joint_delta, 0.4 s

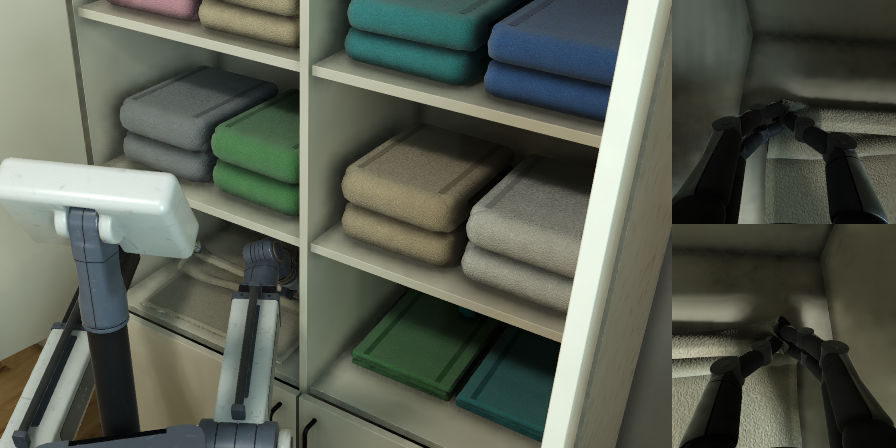R joints 15 106 8 -26 -73 118, 548 -403 926, 40 -53 -75, -70 -70 12, 0, tips 0 -11 145, 12 4 146, -12 9 148. L joints -18 100 242 22 -60 59, 795 -149 926, 50 -50 -71, -70 -71 0, 0, tips 0 8 144, 12 -8 145, -12 -7 145. Torso joints 472. Camera -979 -85 2026, 84 -20 -51, -21 -98 2

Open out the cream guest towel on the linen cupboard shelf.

R533453508531593508499t500513494i500491496m500487495 L482471524482548497500t500490495i500509497m500509497
